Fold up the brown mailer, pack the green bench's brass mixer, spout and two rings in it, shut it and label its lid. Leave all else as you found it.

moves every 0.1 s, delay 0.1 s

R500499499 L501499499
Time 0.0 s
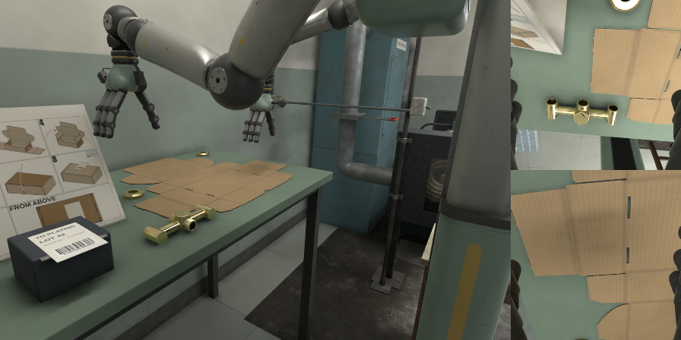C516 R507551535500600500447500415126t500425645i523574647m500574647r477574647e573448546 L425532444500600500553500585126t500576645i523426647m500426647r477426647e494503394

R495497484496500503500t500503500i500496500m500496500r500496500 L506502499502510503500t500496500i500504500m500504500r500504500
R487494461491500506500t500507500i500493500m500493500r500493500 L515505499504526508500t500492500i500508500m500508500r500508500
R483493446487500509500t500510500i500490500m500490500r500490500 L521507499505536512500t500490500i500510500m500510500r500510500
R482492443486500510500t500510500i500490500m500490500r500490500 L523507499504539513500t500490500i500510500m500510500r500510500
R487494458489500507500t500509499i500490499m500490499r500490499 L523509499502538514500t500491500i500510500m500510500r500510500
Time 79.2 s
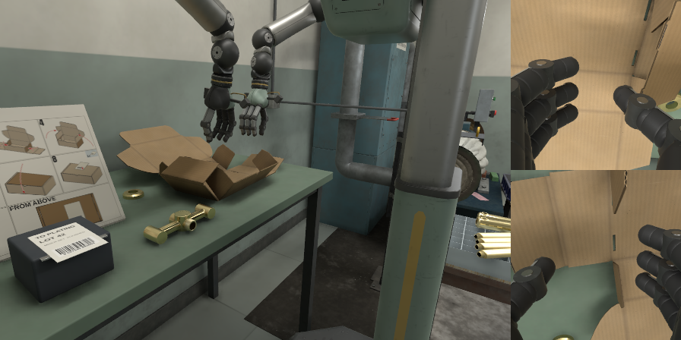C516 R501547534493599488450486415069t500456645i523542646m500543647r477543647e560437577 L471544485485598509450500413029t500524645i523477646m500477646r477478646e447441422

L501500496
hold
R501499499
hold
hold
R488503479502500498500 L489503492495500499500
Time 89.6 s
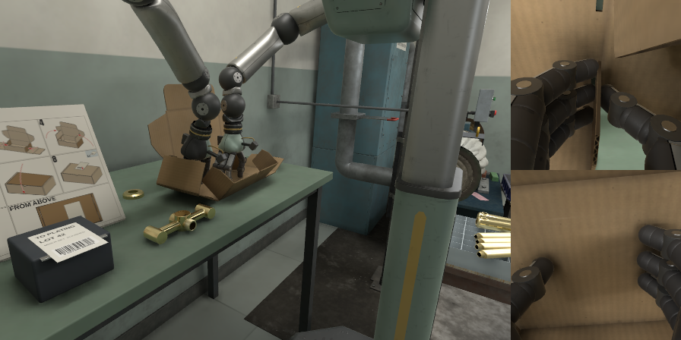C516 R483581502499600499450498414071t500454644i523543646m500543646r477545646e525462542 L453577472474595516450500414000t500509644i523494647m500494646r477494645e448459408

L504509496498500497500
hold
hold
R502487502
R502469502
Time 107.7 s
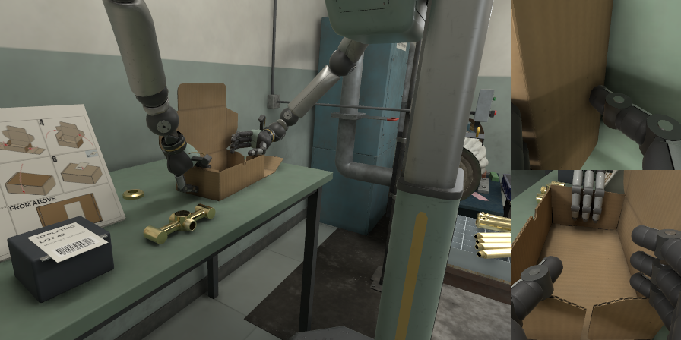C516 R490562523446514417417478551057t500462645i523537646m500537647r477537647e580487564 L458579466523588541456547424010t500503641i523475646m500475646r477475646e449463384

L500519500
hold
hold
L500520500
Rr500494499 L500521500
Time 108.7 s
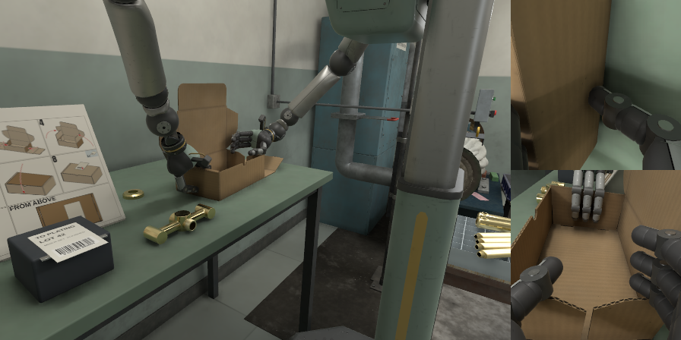C516 R490562523446514417417478551057t500462644i523537646m500537647r477537646e580487564 L458579466523588542456547424011t500502640i523473646m500474646r477474646e450463384

Rt500496501
Rr500495500
hold
Rr500495501
hold
L501516500t500498500i500504500m500503500r500504500
L501506499500500499500t500499500i500501500m500501500r500501500
L501500500500500500500t500501500i500499500m500499500r500499500
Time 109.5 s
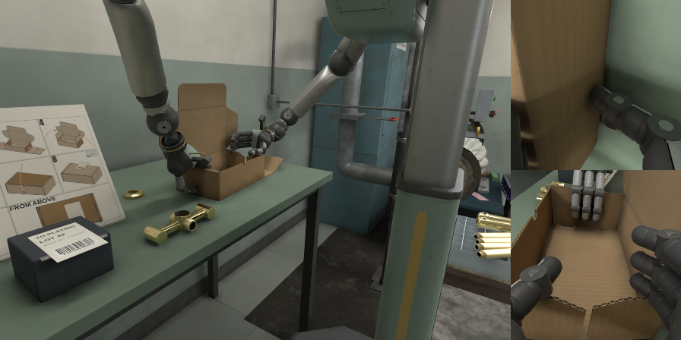C516 R490562523446513417417478551058t500461645i523537646m500537647r477537647e580487565 L458579466522589541456546423012t500503641i523473646m500473646r477474646e449463384

L501500501
L502499502t500501500i500499500m500499500r500499500
L503499503i500498500m500498500r500498500
Rt500499500 L503497504t500503500i500495500m500495500r500495500
Rr500497499 L504494505t500515501i500492500m500492500r500492500
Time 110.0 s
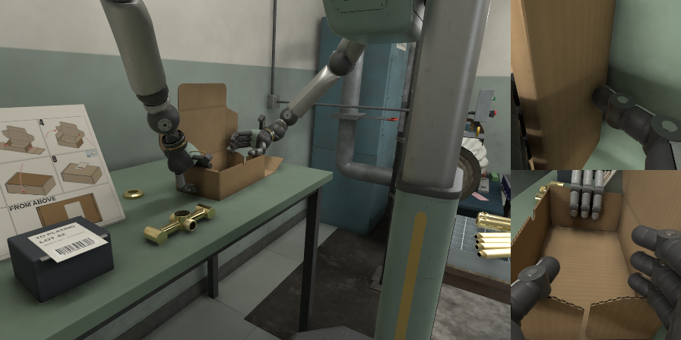C516 R489561523446514417417478551060t500460645i523537646m500537647r477536647e581486565 L459577467522588541456547423019t500508642i523470646m500471646r477471646e449462383

Rt500499500 L504487506496500502500t500526501i500489500m500489500r500489500
Rt500501500 L503478504488500506500t500531500i500490500m500490500r500490500
Rr500498500 L500472502482500510500t500520501e490475530
L500469501479500512500t500508501i500498500m500498500r500498500e491472540
L500467501480500512500t500500501r500501500e494473543
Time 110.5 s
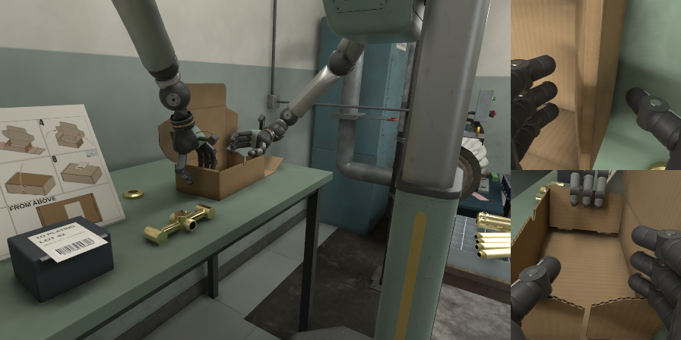C516 R490562523446514417417478551059t500461645i523537646m500537647r477536646e581486565 L460565468511597520452523415060t500537644i523459646m500459646r477459646e445452393

Rr500498500 L501463502481500511500t500498501i500502500m500502500
L500469502485500509500i500503501m500503501r500503501
L500484501r500503500
L499497499497500501500i500503500m500503500r500503500
Li500503500m500503500r500503500
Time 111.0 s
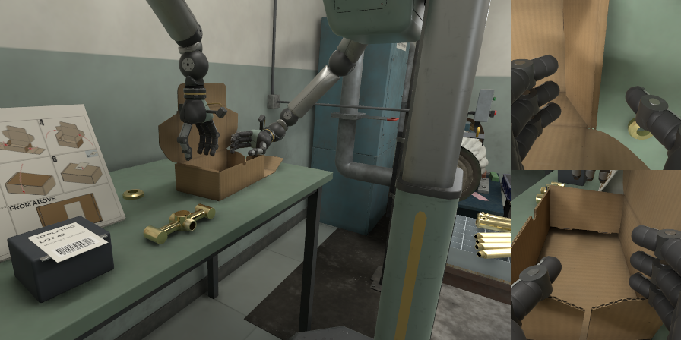C516 R490562523446513417417478551058t500461645i523537646m500537647r477537646e581486565 L460553469500600500451500413055t500535645i523462647m500462647r477463646e445444407

Rt500501500r500498501 Li500503500m500503500r500503500
Li500503500m500503500r500503500
Li500503500m500503500r500503500
L500501501i500503500
hold
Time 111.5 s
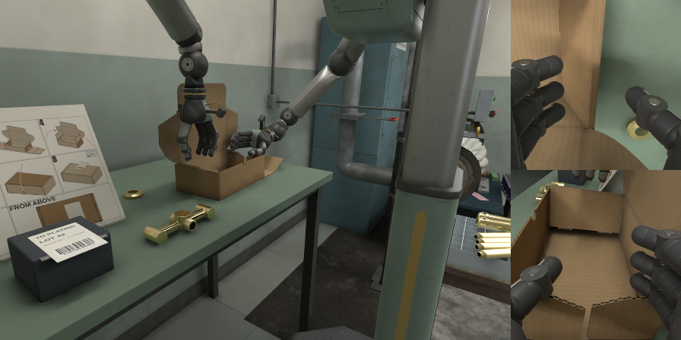C516 R490562523446514417417478551058t500462645i523537646m500537647r477538647e581486565 L460553469500600500451500413051t500535645i523466647m500466647r477466647e445444408

Rr500497500
hold
hold
Rt500499500 L502512505504500497500t500497500i500503500m500503500r500503500
Rr500497499 L504523507508500495500t500495500i500505500m500505500r500505500
L502531503510500494500i500505500m500505500r500505500
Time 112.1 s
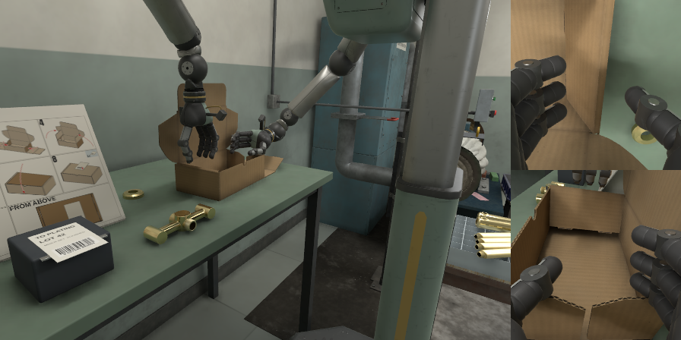C516 R490562523446513417417478551058t500462645i523537646m500537647r477537647e581486565 L461558471503600505451506413047t500533645i523469647m500468647r477469647e445448405

L499534499510500494500t500495500i500505500m500505500r500505500
L498535497508500495500t500495500i500505500m500505500r500505500e503519484
L499531498506500497500t500495500i500505500m500505500r500505500
L500525499t500495500i500505500m500505500r500505500
L499518499t500495500i500500499m500505500r500499500
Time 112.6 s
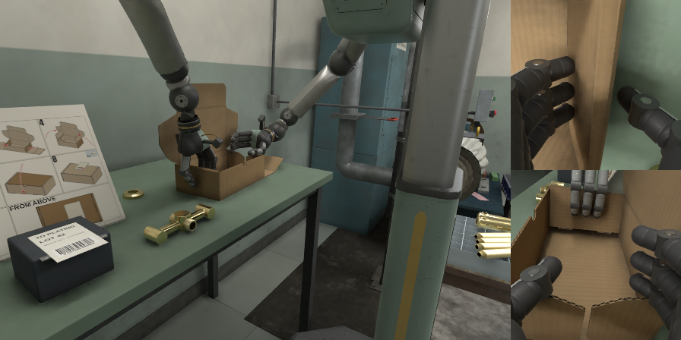C516 R490562523446514417417478551058t500461645i523537646m500537647r477537646e581486565 L460574470510598518452521415033t500526645i523476647m500476647r477476647e447458399

Rr500498501 L499510499t500495500i500499500m500505500r500499500
L499504498t500495500m500501500r500498500
L498501497t500495500
Rt500499499 L498501497t500495500m500499500
Rr500497500 L498501498t500495500
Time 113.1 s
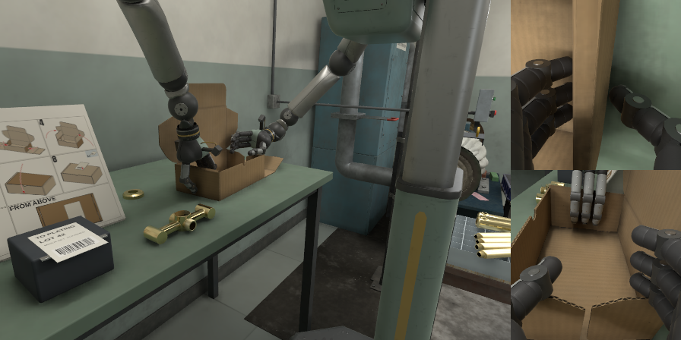C516 R490562523446514417417478551058t500462645i523537646m500537647r477537647e581486565 L460577469510598518452521415025t500519645i523475647m500477647r477475647e447460398

L498501498t500495500
Rt500499500 L498501498t500495500
L499501498t500495500
L499501498t500495500
L499500498t500495500
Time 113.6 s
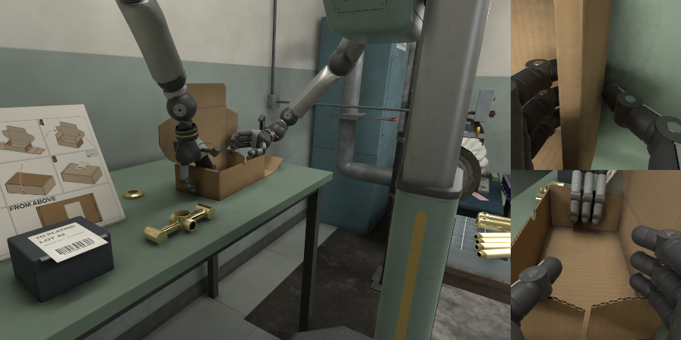C516 R490562523446514417417478551058t500462644i523537646m500537647r477537647e581486565 L459577468510598518452521415019t500513645i523475647m500476647r477474647e447460398

Rt500499501 Lt500495500
L499501499t500495500
Lt500499500i500501500r500501500
Lt500492496i500506499m500507498r500506499
L500500501t500483490i500511497m500513496r500511497
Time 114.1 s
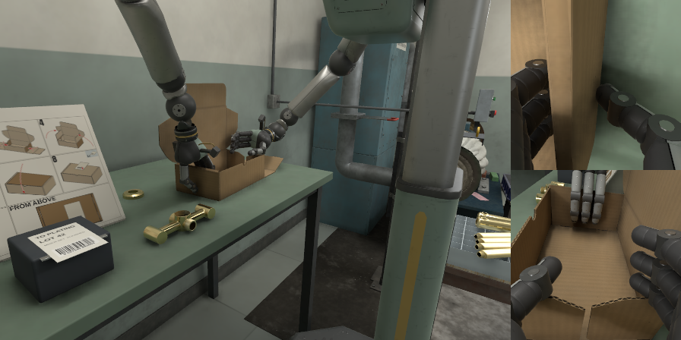C516 R490562523446514417417478551058t500461645i523537646m500537647r477537647e581486565 L459578467510598518452521415014t500508645i523476647m500476647r477476647e447460397

Rt500499500 Lt500477486i500514496m500516495r500514496
Lt500480488m500511497
Lt500481489i500510497m500511497r500509497
hold
L501499502501500499500
L501499502505500496500
